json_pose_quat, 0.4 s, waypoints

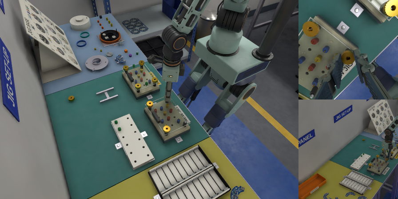R 360 56 87, 0 0 -100, -61 -80 0, 25. Base. Camera 724 527 756, -32 -56 -77, -87 49 0
{"arm": {"position": [0.360, 0.056, 0.087], "rotation": [0.000, -0.947, 0.320, 0.000], "gripper": 0.025}, "base": [0.000, 0.000, 0.000]}

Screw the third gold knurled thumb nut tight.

{"arm": {"position": [0.361, 0.056, 0.087], "rotation": [0.000, -0.735, 0.678, 0.000], "gripper": 0.000}}
